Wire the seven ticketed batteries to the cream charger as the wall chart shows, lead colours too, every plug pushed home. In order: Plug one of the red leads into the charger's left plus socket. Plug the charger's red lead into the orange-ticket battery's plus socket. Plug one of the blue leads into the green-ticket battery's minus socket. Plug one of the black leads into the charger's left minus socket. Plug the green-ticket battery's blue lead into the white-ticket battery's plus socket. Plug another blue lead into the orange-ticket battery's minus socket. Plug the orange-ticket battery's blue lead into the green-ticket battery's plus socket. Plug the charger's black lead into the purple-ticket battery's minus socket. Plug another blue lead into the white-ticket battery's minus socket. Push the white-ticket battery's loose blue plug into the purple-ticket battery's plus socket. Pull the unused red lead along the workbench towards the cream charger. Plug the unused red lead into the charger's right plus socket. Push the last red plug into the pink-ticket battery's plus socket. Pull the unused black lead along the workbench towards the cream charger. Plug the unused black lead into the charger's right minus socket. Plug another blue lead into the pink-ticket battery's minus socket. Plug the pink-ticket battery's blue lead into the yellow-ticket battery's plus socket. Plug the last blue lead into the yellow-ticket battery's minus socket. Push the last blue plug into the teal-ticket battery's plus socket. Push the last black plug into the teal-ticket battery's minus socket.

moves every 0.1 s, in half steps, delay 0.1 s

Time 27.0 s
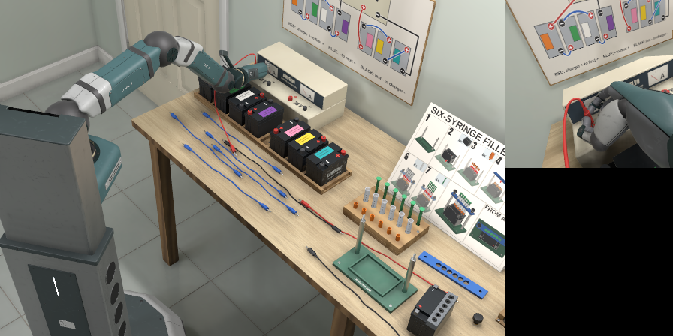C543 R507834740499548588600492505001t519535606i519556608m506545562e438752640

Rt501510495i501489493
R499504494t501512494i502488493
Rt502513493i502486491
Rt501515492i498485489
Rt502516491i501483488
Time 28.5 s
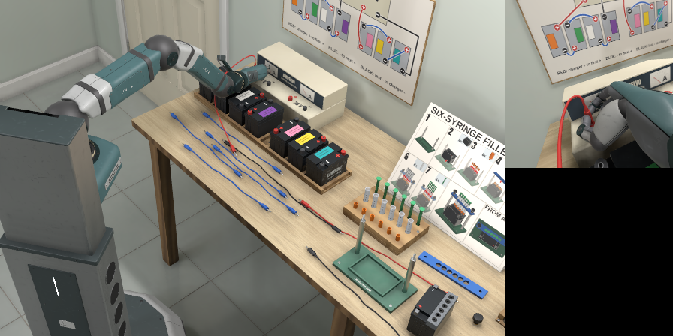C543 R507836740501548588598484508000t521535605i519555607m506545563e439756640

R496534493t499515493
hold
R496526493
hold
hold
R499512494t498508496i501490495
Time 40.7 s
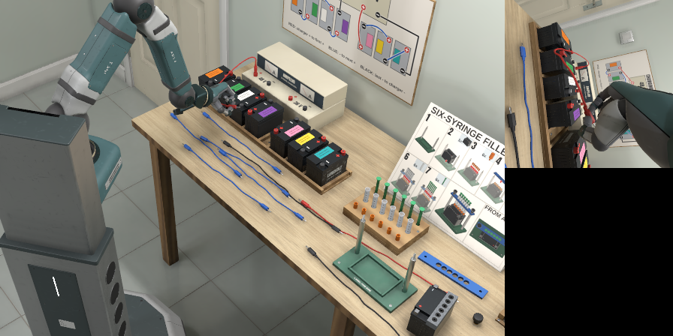C543 R490818666560580506531470590000t518536605i519557607m507545563e427701611

R502390539547522532500
R501392542545522533500
R500396545546520535500
R501404547549520536500
R501424551550520538500
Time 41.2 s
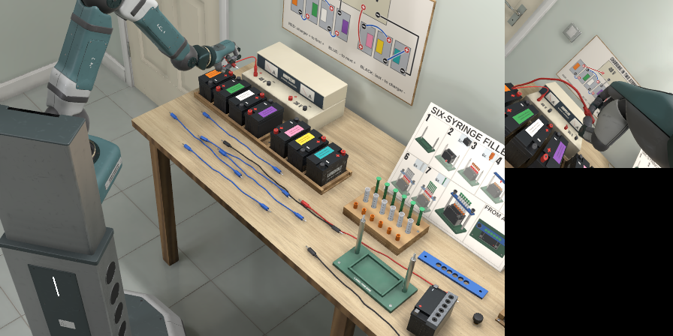C543 R488788681535588533562452562000t518536605i519557607m507545563e413689601

R500444558549518540500
R499470565549516540500
R497500571549514540500
R498534577547512541500
R498562581545510540500
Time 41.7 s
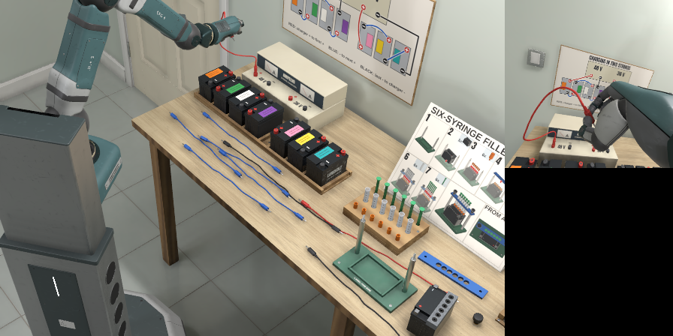C543 R486775700512574566588461527000t518536605i519557607m507545563e412690604

R496582578540508536500
R495594572534506532500
R495600567530504530500
R496604564528504529500
R501604560524504526500
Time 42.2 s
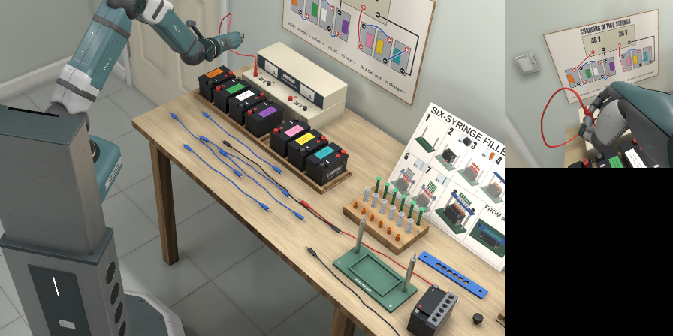C543 R484796723497548587599487511000t518536605i519557607m507545563e424709626

R502602553521504521500
R504592536513502513500
R507580519508500507500
R510564506
R509550500500500500500
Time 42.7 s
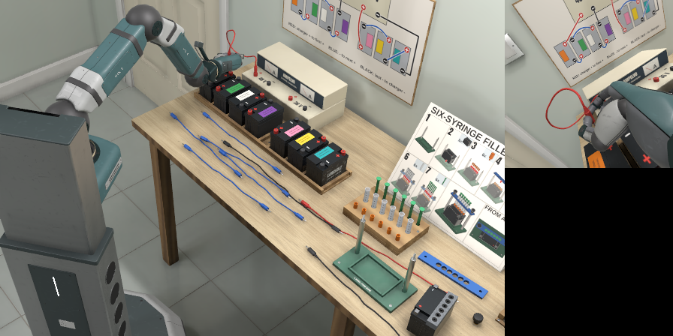C543 R483821738492533594600504507000t518536605i519557607m507545563e430734640

R505528497
hold
hold
hold
hold
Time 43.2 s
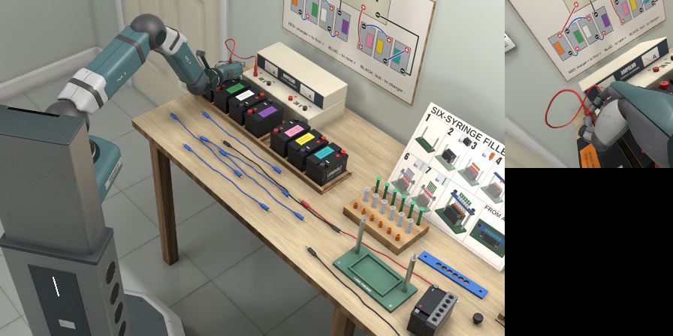C543 R484828738492533594600504507000t518536605i519557607m507545563e431740642

hold
R503498496
hold
R501498497
hold
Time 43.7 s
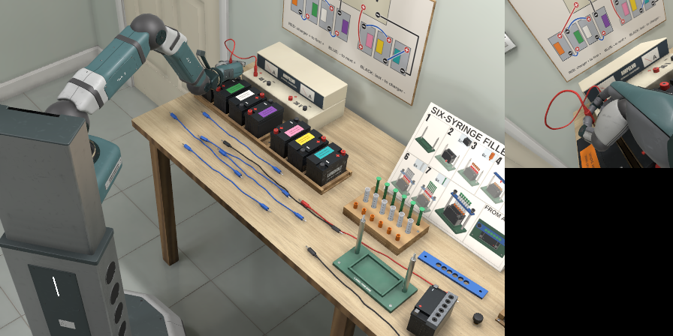C543 R484828739492533594600504507000t518536605i519557607m507545563e431740642

hold
hold
R504508494493496490500
R504514494486494485500
R502512495490496489500
R502508495
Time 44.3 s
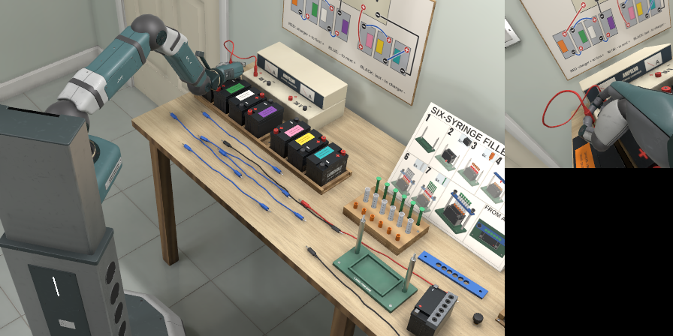C543 R485830738492539592599497510000t518536605i519557607m507545563e431740642

R500508496
R500508496
R500508496
R502508495
hold
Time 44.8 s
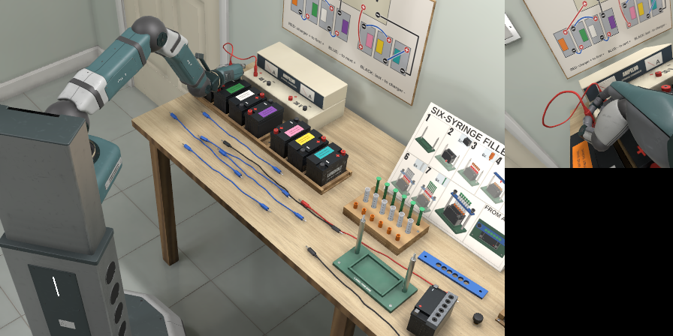C543 R485831738492540591599496510000t518537605i519557607m507545563e431742642

hold
hold
R500506496499498494500
R500510496500496487500
R500514496500496487500
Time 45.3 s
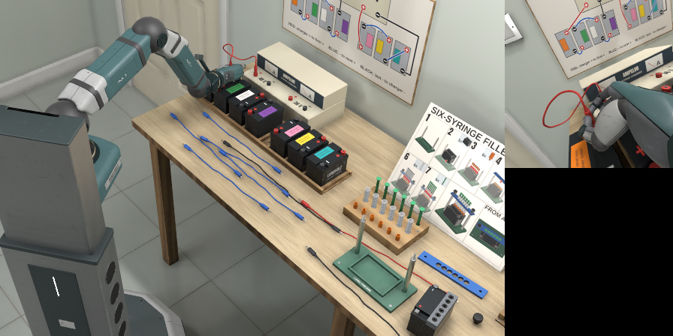C543 R485832738493540591599493511000t518536605i519557607m507545563e431743642

R500518496500498491500
R500518496501498493500
R500522496501498493500
R500526496499498494500
R499530494
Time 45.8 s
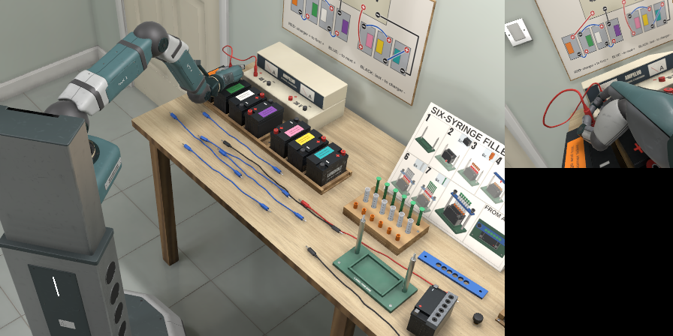C543 R485834738495540592598484513000t520537605i519557607m507545563e432747643

R499524494502500499500
R497522495500500500500
hold
R499522494
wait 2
R500510496t499508497i502491496
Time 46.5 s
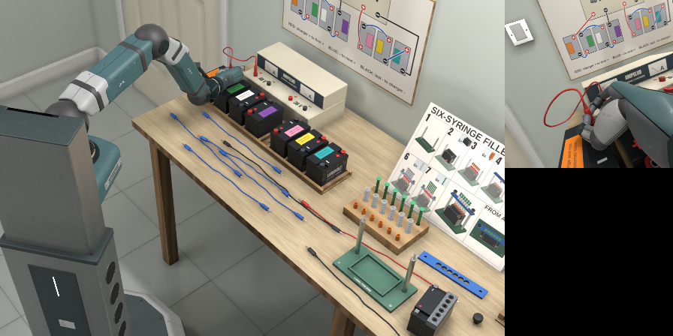C543 R485835738495540592597482513000t521537604i519557607m507545563e432749643

R503500496500500500500t499500500i500499500
R503498496t500498501i500502500
Rt500496500i499503499
Rt500494501i499508499m500499503
R501498493t498492501i499508499m500498506
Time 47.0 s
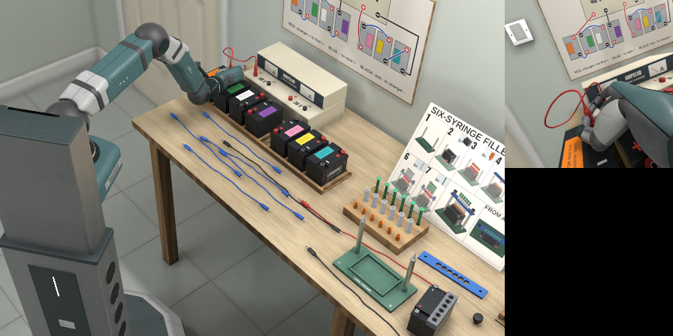C543 R485835738495540592597482513004t521534605i518560607m507545563e432748643

R502488472502502499500t497495501i499505500m500498507
R502478445502504499500t497498501i500501501m500499507
R502470419499506498500m500500505
R505466397494508496500t499501500
R512480385482508491500m500501502
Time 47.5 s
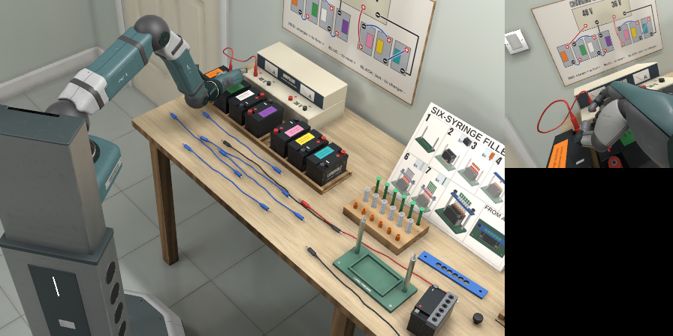C543 R486829725500540591598481509012t518528607i518566608m507543573e433740640

R519496381471506486500
R522508382463504483500
R524512381460504482500
R524512381458502483500
R526514380457502485500
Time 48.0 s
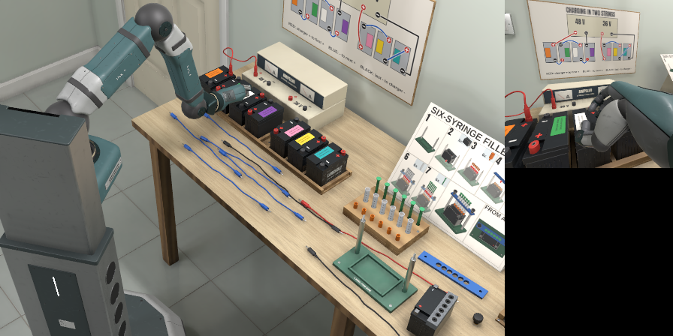C543 R492830693513565575594469511011t518528606i518566608m507544574e438724628

R527514379458502487500
R527514379459500489500
R527514379458500492500
R528514377459500494500
R528514377459498494500
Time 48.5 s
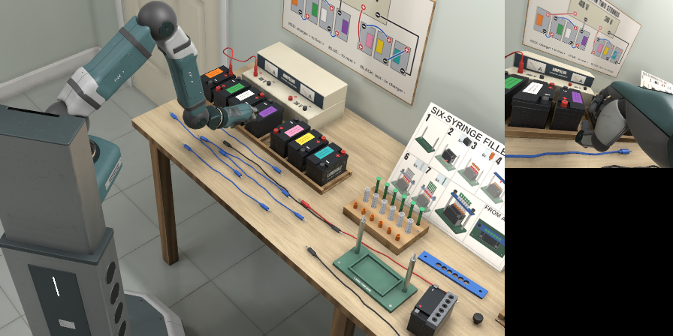C543 R499834661522587544591465523011t517528606i518566608m507544574e442716614

R528516377458498496500
R530516376460498500500
R529516374461498502500
R529514374462496503500
R529516374462496505500
